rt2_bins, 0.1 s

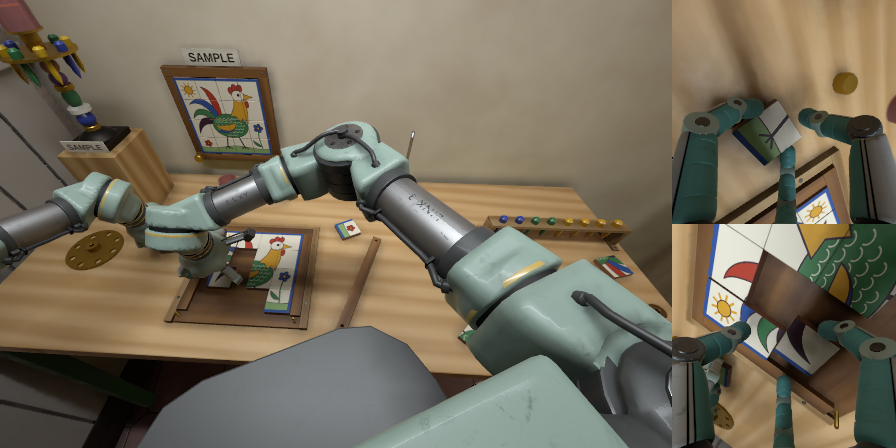R 530 94 40, 35 -1 -93, -84 43 -32, 78, tips 0 -46 147, 41 24 147, -41 23 147. L 687 205 21, 39 -10 -91, 89 -22 40, 48, tips 0 25 144, 32 -13 146, -33 -14 146. Base. Head -21 47. Camera 102 -28 567, 63 -25 -73, -36 -93 0

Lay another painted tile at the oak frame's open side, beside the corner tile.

0 131 131 128 128 128 128 116 128 128 128 128 128 128 128 128 128 128 128 128 128 128 128 189 128 131 129 132 126 130 124 126 130 128 128 128 128 128
